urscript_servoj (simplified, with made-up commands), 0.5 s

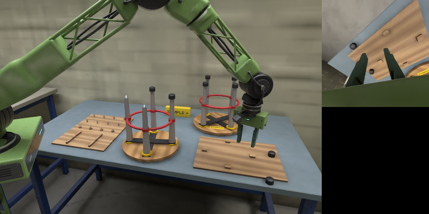R joints 13 53 84 0 44 -47, 958 -215 124, -1 0 -100, -55 84 1, 44. Torso joints 655. Base. Camera 422 -827 584, 28 89 -37, 95 -31 -2
servoj([0.2355, 0.9196, 1.4643, 0.0004, 0.7714, -0.8133])
rq_move(148)
set_torso([0.655])
set_base([0.000, 0.000, 0.0000])

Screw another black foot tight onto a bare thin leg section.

servoj([0.3024, 1.0657, 1.2615, 0.0011, 0.8147, -1.2519])
